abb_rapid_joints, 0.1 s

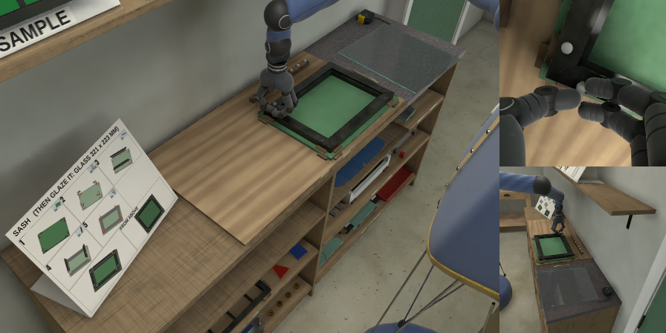R joints 93 41 -115 97 -67 -1 -45, 773 -278 61, 0 0 -100, -98 -18 0, 0, tips 0 -14 158, 15 11 160, -15 6 159. Torso joints 828. Base. Camera 162 823 1124, 37 -58 -73, -84 -54 0
MoveAbsJ [92.9,41.0,-114.7,97.1,-67.0,-1.0,-45.0], vmax, fine, tool0;
g_MoveTo 0.0;
Set_thumb [0.0,-13.7,158.2];
Set_index [15.2,11.4,159.7];
Set_middle [-15.2,5.7,159.3];
Set_torso [827.7];
Set_base [0.0,0.0,0.0];

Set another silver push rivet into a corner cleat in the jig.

MoveAbsJ [92.6,41.0,-114.8,96.9,-66.8,-1.1,-45.1], vmax, fine, tool0;
Set_thumb [0.0,-12.7,158.2];
Set_index [15.2,9.4,159.7];
Set_middle [-15.2,4.7,159.3];
